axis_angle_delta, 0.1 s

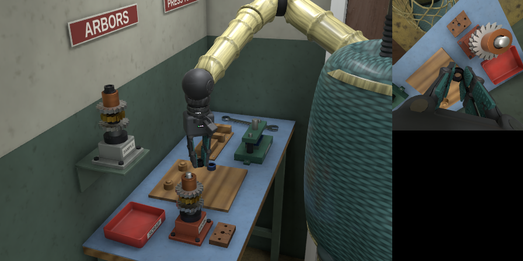R 482 168 195, 1 1 -100, 50 87 1, 21. Camera -290 872 774, 67 -61 -42, -68 -73 -3

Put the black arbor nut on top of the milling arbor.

position: -0.7 1.3 1.5; rotation: 0.00 0.00 1.00 9.2; gripper: 1.7
